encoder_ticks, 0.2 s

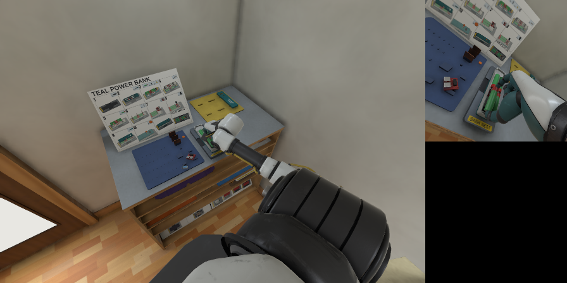R joints -4 42 100 24 -53 26, 456 -464 892, 10 -3 -100, 97 -24 10, 41, tips 15 9 124, 15 83 125, 6 45 63, -10 43 56, -22 42 51. Torso joints 422. Base. Head -46 48. Camera 48 -62 1523, 46 -48 -75, -71 -70 0
2001,2523,3185,2324,1441,2339,41,15,9,124,15,83,125,6,45,63,-10,43,56,-22,42,51,422,0,0,2048,1529,2594

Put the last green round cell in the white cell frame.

1974,2519,3186,2292,1499,2355,25,16,24,124,16,68,124,6,45,63,-11,42,56,-22,42,51,422,0,0,2048,1530,2594
